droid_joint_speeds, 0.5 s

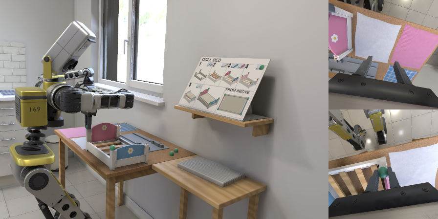R joints 87 -8 -88 104 -92 93 -69, 253 113 149, -2 0 -100, -1 100 0, 25. L joints 109 79 -92 124 -81 99 -133, 348 320 242, 9 0 -100, -1 100 0, 60. Torso joints 366. Base. Camera -316 -1362 547, 60 78 -18, 80 -60 6

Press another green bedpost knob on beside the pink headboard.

[0.02, -0.01, 0.01, 0.00, 0.01, 0.01, 0.01, 0.59, 0.00, 0.00, 0.00, 0.00, 0.00, 0.00, 0.00, 0.45, 0.000, 0.000, 0.000, 0.000]
